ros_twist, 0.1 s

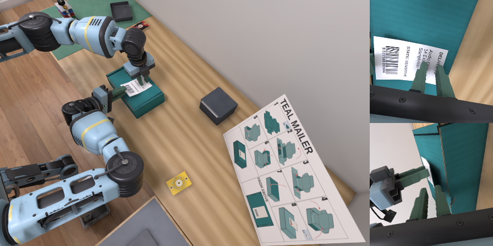R 537 45 96, 92 22 -32, -33 -1 -94, 14. L 637 50 83, 1 0 -100, 100 4 1, 18. Base. Camera 428 -472 769, 30 33 -89, 79 -60 5

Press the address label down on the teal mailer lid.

right_twist: {linear: {x: -0.106, y: -0.023, z: 0.032}, angular: {x: 0.00, y: 0.00, z: 0.00}}
right_gripper: {position: 0.026}
left_twist: {linear: {x: -0.011, y: -0.002, z: 0.079}, angular: {x: 0.00, y: 0.00, z: 0.00}}
left_gripper: {position: 0.018}
cmd_vel: {linear: {x: 0.000, y: 0.000}, angular: {z: 0.00}}
